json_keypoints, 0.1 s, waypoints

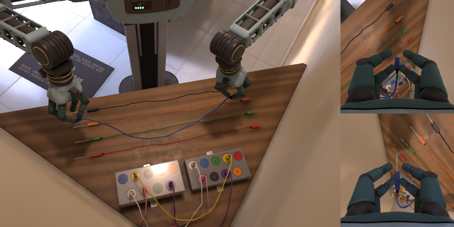R 470 -310 232, 29 -12 -95, -62 73 -28, 18, tips 19 -17 131, 19 17 131, -19 11 130, -19 -11 129. L 473 197 210, 8 32 -94, 62 72 30, 21, tips 19 19 131, 19 -19 131, -19 -11 129, -19 11 129. Base. Camera 819 -126 906, -40 13 -91, 22 98 5
{"right": {"points": [435.5, -296.1, 345.8, 482.1, -324.1, 237.1, 458.2, -296.1, 226.4], "thumb": [18.6, -17.2, 131.2], "index": [18.6, 17.4, 130.8], "middle": [-18.6, 11.2, 129.6], "ring": [-18.6, -11.1, 129.4]}, "left": {"points": [462.4, 159.0, 323.6, 485.4, 211.9, 216.4, 459.7, 182.1, 204.1], "thumb": [18.6, 18.8, 131.0], "index": [18.6, -18.5, 130.8], "middle": [-18.6, -11.2, 129.0], "ring": [-18.6, 11.1, 129.1]}, "base": [0.0, 0.0, 0.000]}

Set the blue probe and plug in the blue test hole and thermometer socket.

{"right": {"points": [473.3, -300.2, 371.8, 530.6, -319.5, 266.4, 511.9, -287.8, 257.3], "thumb": [18.6, -17.0, 131.5], "index": [18.6, 17.7, 130.9], "middle": [-18.6, -8.9, 119.1], "ring": [-18.6, 8.8, 118.5]}, "left": {"points": [499.3, 154.8, 348.6, 530.4, 195.0, 238.0, 510.5, 161.0, 227.6], "thumb": [18.6, 18.4, 131.2], "index": [18.6, -18.9, 130.9], "middle": [-18.6, 8.3, 118.4], "ring": [-18.6, -8.6, 118.4]}, "base": [1.2, -0.1, -0.001]}
